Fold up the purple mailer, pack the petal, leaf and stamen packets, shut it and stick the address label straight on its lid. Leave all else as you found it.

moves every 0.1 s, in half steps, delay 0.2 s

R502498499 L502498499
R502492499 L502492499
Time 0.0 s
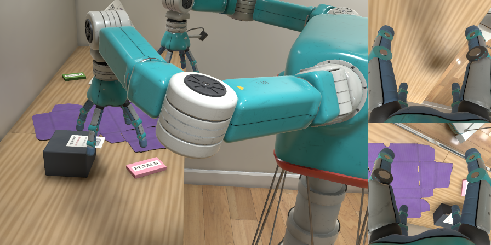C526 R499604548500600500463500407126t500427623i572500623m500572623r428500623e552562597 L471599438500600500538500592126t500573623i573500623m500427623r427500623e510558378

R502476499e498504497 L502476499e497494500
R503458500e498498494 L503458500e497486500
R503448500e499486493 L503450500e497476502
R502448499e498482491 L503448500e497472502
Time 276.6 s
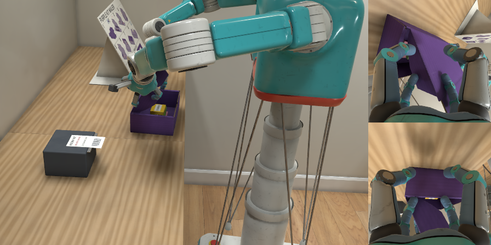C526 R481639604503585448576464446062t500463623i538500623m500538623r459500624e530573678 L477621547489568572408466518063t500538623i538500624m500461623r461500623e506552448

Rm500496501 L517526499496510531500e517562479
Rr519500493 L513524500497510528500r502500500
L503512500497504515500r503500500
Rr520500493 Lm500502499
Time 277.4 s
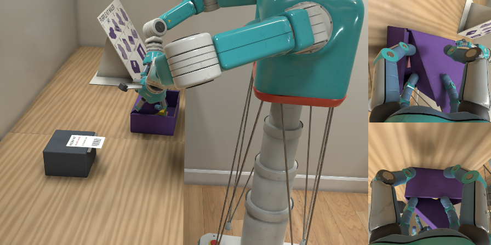C526 R481639604503585448576464446062t500463623i538500623m500538623r459500624e530572678 L481625547478565572421444526062t500538623i538500624m500462623r461500623e509561444

L494512499500506490500
Rr523500492 L502514509501508489500r504500501e467442549
Rr523500491 L507516512503510488500
Rr524500491 L489510496498506491500e462396594
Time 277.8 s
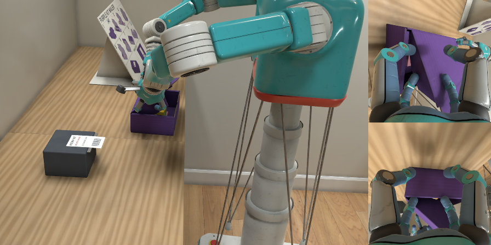C526 R481639604504585448576464446062t500463623i538500623m500538623r460500624e530572678 L481627548485565575419449528061t500538623i538500624m500463623r462500623e505552450

L473504485498502497500m500501500e472416591
Rr524500491 L474504490499502496500
Rr524500491 L485504494500504490500
Rr523500492 L490506497500506490500r502500499
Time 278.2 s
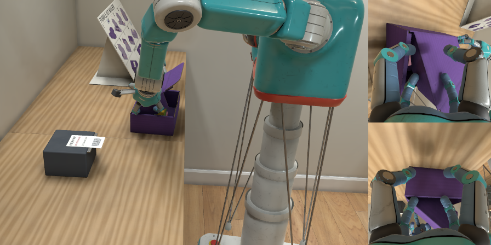C526 R481639604504585448576464446062t500463623i538500623m500538623r461500623e530572677 L478628547492564576417453531061t500538623i538500624m500463623r463500624e499535468

Rr523500492 L492504499501506492500m500500501
L490504497501506492500
Rm500498501 L490504497503506490500
L493506501503506490500e495510519
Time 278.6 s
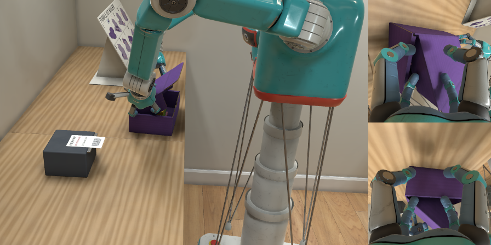C526 R481639603503585448576464446062t500463623i538500623m500538623r462500622e530572677 L477630546500564577415459534062t500538623i538500624m500463623r463500623e497532477

Rr524500493 L496516501501504492500
L497532500e494538492
R503504500506500498500 L501534502i505500501r501500500e495540484
R499482496506498498500 Li509500503
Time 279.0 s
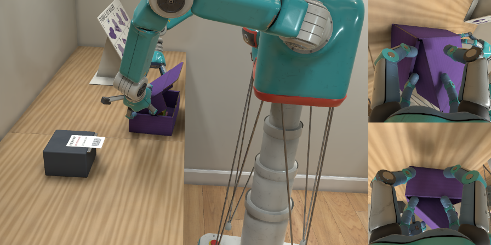C526 R481639603503585448576464446062t500463623i538500623m500538623r462500623e530572678 L475632545505563578414463536061t500538623i530500621m500463624r461500623e496536479

R500452503518494506500 Li511500503m500498500r504500499
R502422516534488521500m500501499r516500493 Li505500501r505500499
R515404519548470536500r513500494 Li501500500m500492502r506500499
R526400510553446545500r510500494 Li498500500m500489503r508500500
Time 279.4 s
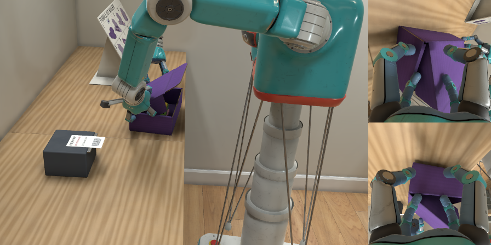C526 R481631604501591459581475447062t500463623i538500623m500538623r472500623e528563678 L475633546506562578413464535054t500538623i540500623m500470621r458500623e496538478

R532414495546436543500r506500494 L504508499m500495501r512500499
R531442481532440531500r502500496 Lm500499500r513500499
R529462472522444518500r488500503 Lm500501499
R531468471520444512500r484500505 Lr499500501
